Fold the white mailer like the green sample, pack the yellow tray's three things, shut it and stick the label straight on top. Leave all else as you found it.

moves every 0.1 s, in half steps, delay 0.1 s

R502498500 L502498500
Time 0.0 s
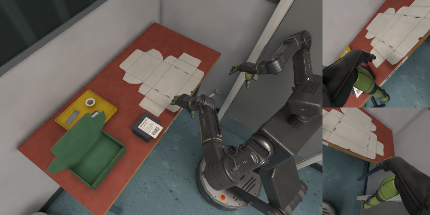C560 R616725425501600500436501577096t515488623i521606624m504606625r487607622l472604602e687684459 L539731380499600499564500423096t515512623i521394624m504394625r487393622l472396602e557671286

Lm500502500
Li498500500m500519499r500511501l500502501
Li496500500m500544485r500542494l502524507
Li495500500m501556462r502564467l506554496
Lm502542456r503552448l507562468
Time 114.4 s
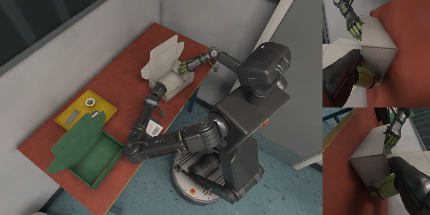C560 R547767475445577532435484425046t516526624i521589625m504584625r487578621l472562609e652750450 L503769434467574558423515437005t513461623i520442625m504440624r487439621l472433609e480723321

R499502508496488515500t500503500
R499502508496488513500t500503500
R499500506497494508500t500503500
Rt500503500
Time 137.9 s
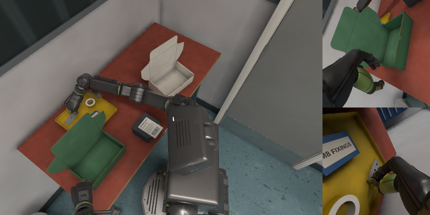C560 R386765396469594514458500409000t514540624i522552626m506553624r490540562l479539556e480724399 L430738279464593506518513402038t515479624i524427625m506427625r490460566l478461560e477710183

R534418499500504502500t504523490i498485493m499490494r500500497l500500498
R566440498498508500500t504527488i496484493m500488493r500500497l500500498
R592464497498512500500t505532484i494483491m502486491l500500498
R607478497500514500500t506534482i492485492m500484490r500501498l500501498
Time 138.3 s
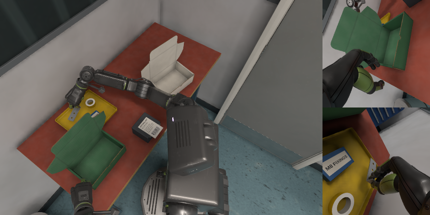C560 R398752396469594516453500412000t514540624i526549625m505554625r490540559l479539553e492727409 L430737279464593506517513402038t515479624i524427625m506427625r490460566l478461560e478710183

R611480496500514500500t506534483i493484492r500501498
R611482498498512498500l500501499e601502554
R612486504498512498500
R611490516t508532483m496483490r499501499l500501499
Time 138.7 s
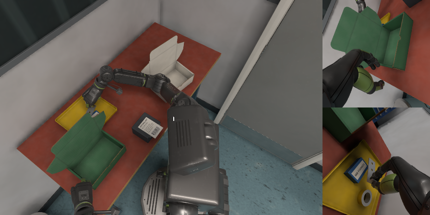C560 R422749396471594519445500417000t512541624i523550625m509554625r490541557l479540552e515729421 L430737279464593506518513402038t515479624i524427625m506427625r490460566l478461560e478710183

R609492527498506500500
R599494528
R586496524500502498500t510532483i495483491r500502499e592468519
R582496520500502498500e576512493
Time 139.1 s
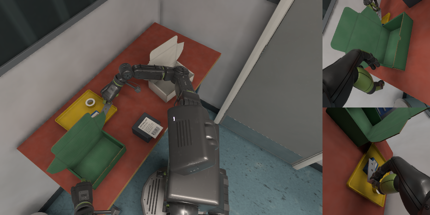C560 R443748401471594519443499418000t512541624i523550625m506554625r490542556l478541551e538721428 L430737279464593506517513402038t515479624i524427625m506427625r490460566l478461560e477710184

R586496524e575546475
R593496529500504500500e578554464
R602496532e579554456
R608496533500504498500
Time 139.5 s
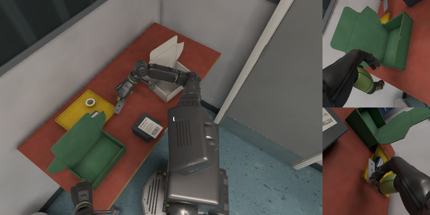C560 R459747405471594520441499419000t512541624i525549625m506554625r490543556l478541551e550729423 L430738279464593506518513402038t515479624i524427625m506427625r490460566l478461560e477710184

R612498532500506498500t511533483i494484492m498482489
R610496531
R610496531500504498500
R608498533500504498500
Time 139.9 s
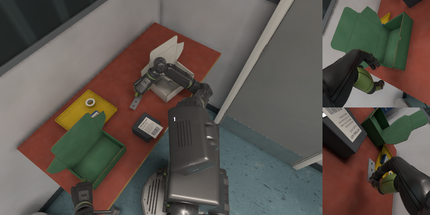C560 R485746413472594521439499421000t513541624i524550625m508554625r490543556l478541551e570740408 L430737279464593506518513402038t515479624i524427625m506427625r490460566l478461560e477710184

R603498544500508498500
R595498557500512498500t512532483i495482491m497481488e553494460
R578500576500516498500e552474480
R562500590500520498500e532476495
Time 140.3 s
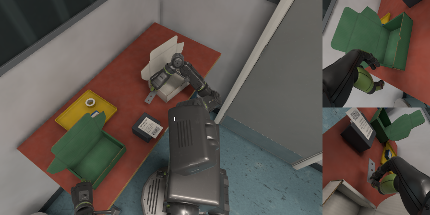C560 R505745425474594523433500426000t513541624i523551625m506554625r490543556l478541551e582739400 L430737279464593506517513402038t515479624i524427625m506427625r490460566l478461560e477710184

R553500597500524500500m499482489e513484504
R551498600500524500500
R551498598500524500500
R550498592500524500500
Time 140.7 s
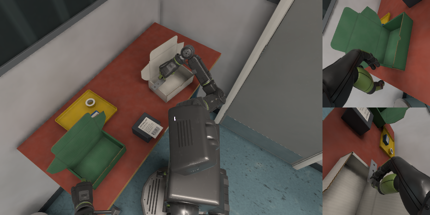C560 R516745446478594527421499438000t513541624i523551626m505553625r490543556l478541551e583736402 L430737279464593506517513402038t515479624i524427625m506427625r490460566l478461560e477710184

R533500560500516498500
R513500522
hold
hold
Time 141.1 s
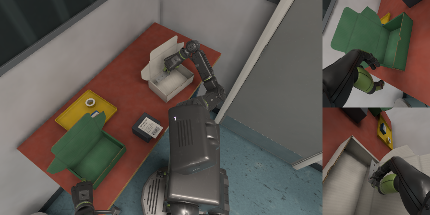C560 R520745454481594528417500444000t513541624i523551626m505553625r490543556l478541551e583734404 L430737279464593506518513402038t515479624i524427625m506427625r490460566l478461560e477710184

hold
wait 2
R498498498
L499500496
Rt513532483i495480490m500483490
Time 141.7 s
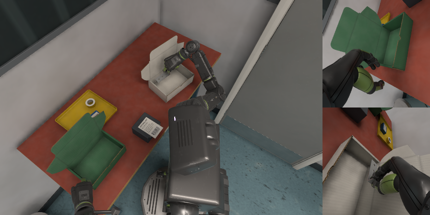C560 R520745454481594528417500444000t513541624i523551626m505553625r490543556l478541551e583734403 L430737279464593506517513402038t515479624i524427625m506427625r490460566l478461560e477710184

hold
L500498498
R500510498
R500540498
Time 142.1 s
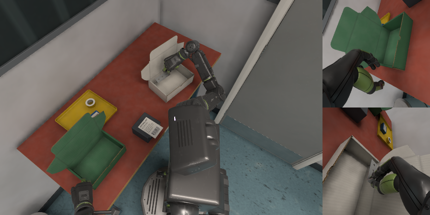C560 R520745454481594528417500444000t515540624i525551626m505553625r490543556l478541551e583734403 L430737279464593506518513402038t515479624i524427625m506427625r490460566l478461560e478710183

R500564498
R500572498
R499568496
R499562496
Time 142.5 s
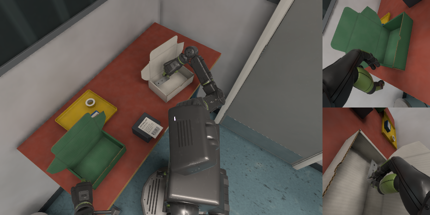C560 R520760454481594528417500444000t515540624i525551626m505553625r490543556l478541551e583740398 L430737279464593506518513402038t515479624i524427625m506427625r490460566l478461560e477710184

R500550498
R500536498
R500520498t510533483m500485491
R500508498
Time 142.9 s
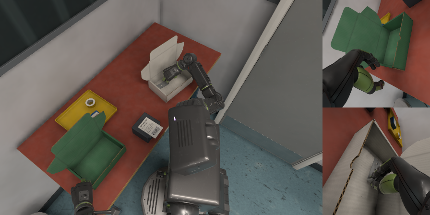C560 R520769454481594528417500444000t516539624i525551626m505551624r490543556l478541551e582743396 L430737279464593506517513402038t515479624i524427625m506427625r490460566l478461560e477710184

hold
R500506500500500500500
hold
R502506498
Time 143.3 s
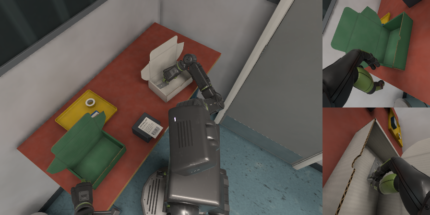C560 R520769454480594528417500444000t516539625i525550626m507551624r490543556l478541551e582743396 L430737278464593506517513402038t515479624i524427625m506427625r490460566l478461560e477710184

Rt505520492i496489495m499492495
Rt500502500i500499500m500499500
Rt500498500i500502500m500502500
Rt500497500i501506501m500504500
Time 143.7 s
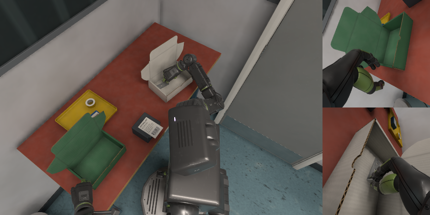C560 R519769454480594528417499444000t515536625i525550626m507552624r490543556l478541551e582743395 L430737278464593506518513402038t515479624i524427625m506427625r490460566l478461560e477710184

Rt501493499i500512499m500510500r500499502l500499502
Rt501492499i500516499m500510501r500498504l500499503
Rt500494499i499516497r500499503
Rt499499500i500516498r500499506l501499505
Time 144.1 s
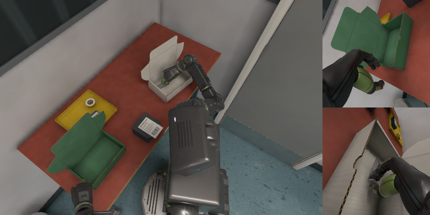C560 R520770454480594528417500444015t516530624i524558624m507561625r490541559l478540553e582743395 L430737278464593506517513402038t515479624i524427625m506427625r490460566l478461560e477710183

Ri499512500r500499505
Rr500500504l500500503
Ri500503502r500500502l500500502
Ri500501502r500500502
Ri500499502
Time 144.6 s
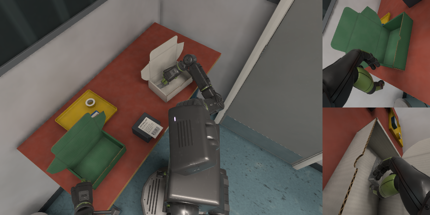C560 R520770454480594528417499444021t515530624i523569624m507563625r490541565l478539559e582743395 L430737278464593506517513402038t515479624i524427625m506427625r490460566l478461560e477710184

Ri500497502l501500501
Rr500500501
Ri500497502
R500496502i501497501
R500478502i501497501
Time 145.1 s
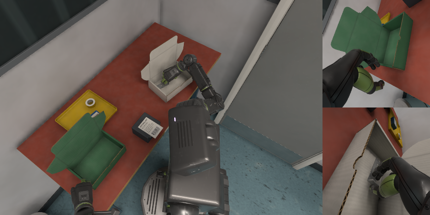C560 R520769454480594528417499444020t515530624i522567626m507563625r490541566l479539559e582743395 L430737278464593506518513402038t515479624i524427625m506427625r490460566l478461560e477710184

R500462502i501497500
R500454500i501499499
R500460498
hold
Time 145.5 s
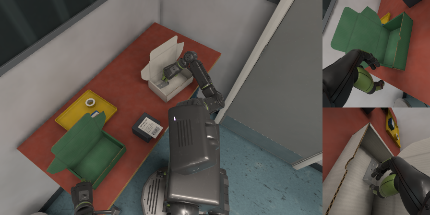C560 R520762454480594528417500444018t515530625i524563626m507563625r490541566l479539559e583740398 L430737279464593506518513402038t515479624i524427625m506427625r490460566l478461560e477710184

hold
hold
R500464498t500489500i500511500m500511500
R499432494t500478500i500522500m500522500
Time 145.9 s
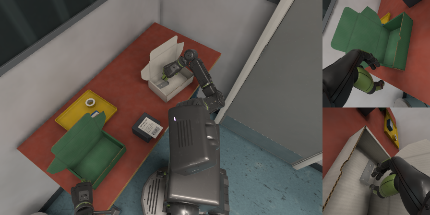C560 R520761454481594528417500444018t515530625i524564625m507563625r490541566l479539559e583740398 L430737279464593506517513402038t515479624i524427625m506427625r490460566l478461560e477710184

R496426472498502498500t500467500i500532500m500527501
R492442447495506497500m500526500
R486464419493508497500i499514499
R482486402492508497500
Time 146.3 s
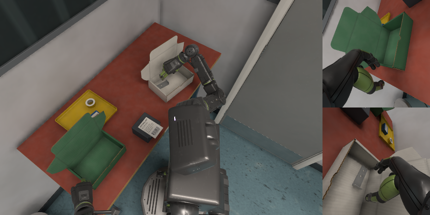C560 R519748448482595527416500446077t515500625i524594626m507590626r490541566l479539559e584737400 L430737279464593506518513402038t515479624i524427625m506427625r490460566l478461560e477710184

R481496396490510497500
R477498396489510495500
R460504407492506497500
R440508422496504499500
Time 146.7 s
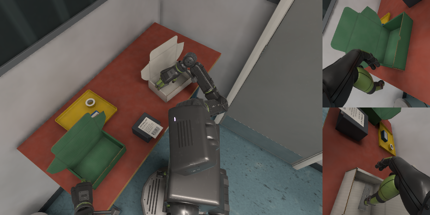C560 R514746424487597522412499452088t515495625i523598625m507599625r490541566l479539559e587742390 L430737278464593506518513402038t515479624i524427625m506427625r490460566l478461560e477710184

R419512443
R405514459500498500500
R398514466500496502500
R398514466
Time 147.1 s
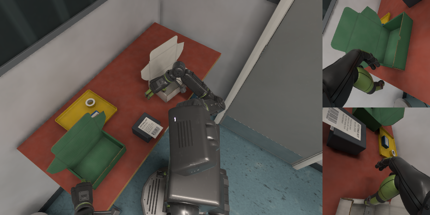C560 R499749413488597521412499453088t515495625i523598625m507599625r490541566l479539559e582743395 L430737278464593506518513402038t515479624i524427625m506427625r490460566l478461560e477710184

R400514466502498502500
R400514466
R398514466503498504500
R398516468503496504500
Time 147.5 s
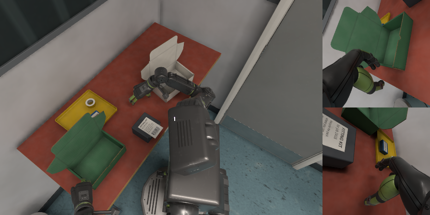C560 R475753405487597522412499452088t515495625i523598625m507599625r490541566l479539559e564740411 L430737278464593506518513402038t515479624i524427625m506427625r490460566l478461560e477710184

R400516466503496504500
R398514468
R397510474500500502500
R395506487496504501500e392502508
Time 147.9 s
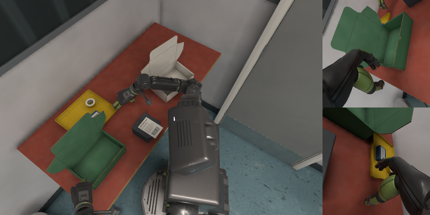C560 R453757398486596523413499450088t515495625i523598625m507599625r490541566l479539559e544735420 L430737278464593506518513402038t515479624i524427625m506427625r490460566l478461560e477710184

R396498507490510497500e392514491
R397492525485516494500e392512481
R398488537483518492500e394504477
R399488539481518493500
